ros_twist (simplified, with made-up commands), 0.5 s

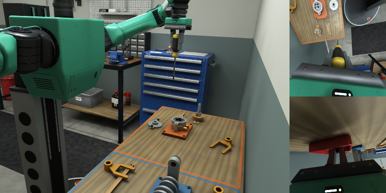R 538 -634 26, 43 66 -62, -84 55 1, 11. L 469 212 304, 0 1 -100, -89 46 0, 29. Base. Camera 616 -777 398, -26 91 -32, 96 29 4

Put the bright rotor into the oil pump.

right_twist: {linear: {x: 0.000, y: 0.000, z: -0.003}, angular: {x: -0.01, y: 0.00, z: 0.00}}
right_gripper: {position: 0.026}
left_twist: {linear: {x: 0.000, y: 0.000, z: 0.000}, angular: {x: 0.00, y: 0.00, z: 0.00}}
left_gripper: {position: 0.000}
cmd_vel: {linear: {x: 0.000, y: 0.000}, angular: {z: 0.000}}
